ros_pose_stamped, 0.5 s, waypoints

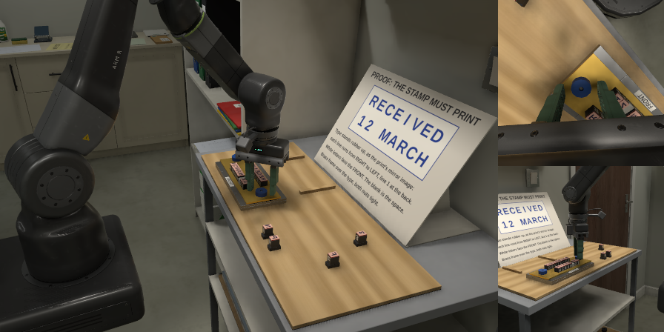R 486 46 52, 0 0 -100, -69 72 0, 44. Base. Camera 108 -727 554, 36 81 -46, 91 -41 0
pose: {position: {x: 0.4855, y: 0.0459, z: 0.0523}, orientation: {x: -0.374, y: 0.927, z: 0.000, w: 0.000}}
gripper: {position: 0.0438}
base: {forward: 0.0000, left: 0.0000, turn_left: 0.000}

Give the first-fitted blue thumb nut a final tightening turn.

pose: {position: {x: 0.4878, y: 0.0779, z: 0.1163}, orientation: {x: -0.374, y: 0.927, z: 0.000, w: 0.000}}
base: {forward: 0.0001, left: 0.0000, turn_left: 0.000}
